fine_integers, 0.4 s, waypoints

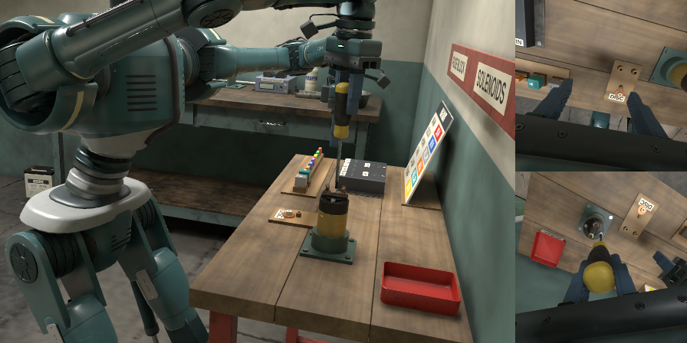R 453 121 283, 0 1 -100, -77 63 1, 29. L 392 290 183, -1 1 -100, 20 -98 -1, 78. Base. Camera 705 -766 428, -41 86 -30, 89 45 6
45262,12090,28305,-13406,28356,192,2903,39204,28962,18252,-31176,-3194,163,7768,0,0,0

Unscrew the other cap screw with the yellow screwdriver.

45272,11948,28343,1428,31336,188,5,39192,28973,18234,-31176,-3196,161,7768,-27,8,0
